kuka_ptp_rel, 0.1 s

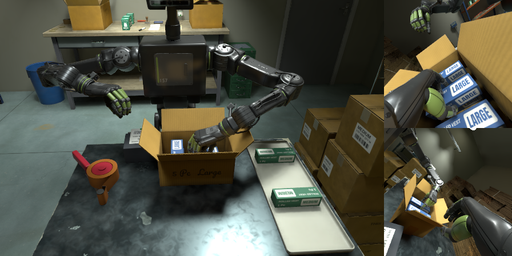R joints 28 79 -17 127 126 -43 -49, 381 -175 245, 31 47 -83, 18 82 54, 20, tips 15 30 125, 21 64 125, 4 64 126, -12 65 122, -27 67 109. L joints 73 52 -84 105 118 -51 -50, 407 88 81, -8 -23 -97, -2 97 -23, 33, tips 15 -14 124, 15 -80 126, 6 -43 74, -10 -40 66, -21 -39 59. Torso joints 371. Base. Camera 1200 26 680, -85 4 -53, 5 100 0

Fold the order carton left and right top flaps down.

R: PTP_REL {A1 -0.81, A2 0.24, A3 0.57, A4 0.36, A5 2.05, A6 -0.92, A7 -0.05}
R: GRIP(19.9)
L: GRIP(33.1)
